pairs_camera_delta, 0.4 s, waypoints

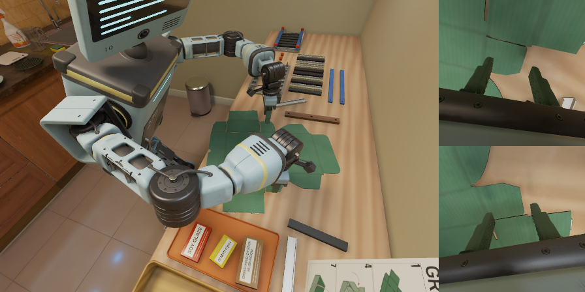R 189 122 714, 7 59 80, -8 81 -58, 56. L 216 -135 938, 5 72 70, 8 -70 71, 56. Base. Camera 677, -7 -66 -75

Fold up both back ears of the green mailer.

R: position x=+2 y=+5 z=+7 rotation rx=+0.0 ry=+0.1 rz=+0.0 | L: position x=+1 y=+6 z=+7 rotation rx=+0.0 ry=+0.1 rz=-0.2 | base forward=-1 left=+0 turn_left=+0.0
